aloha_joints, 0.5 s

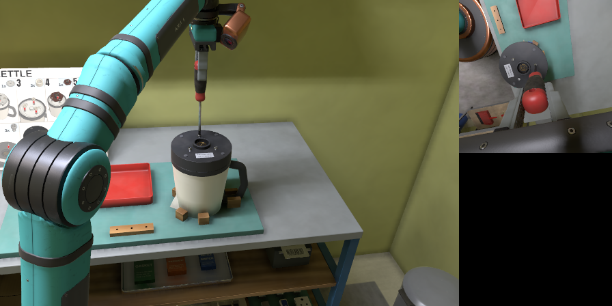R joints 55 8 66 0 106 58, 424 -528 395, 0 0 -100, 91 -41 0, 31. Base. Camera -412 10 811, 67 -51 -54, -57 -82 7
[0.968, 0.135, 1.147, -0.003, 1.858, 1.020, 0.28, 0.000, 0.000, 0.000]

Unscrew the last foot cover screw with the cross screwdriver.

[0.970, 0.129, 1.159, -0.002, 1.847, -0.190, 0.20, 0.000, 0.000, 0.000]
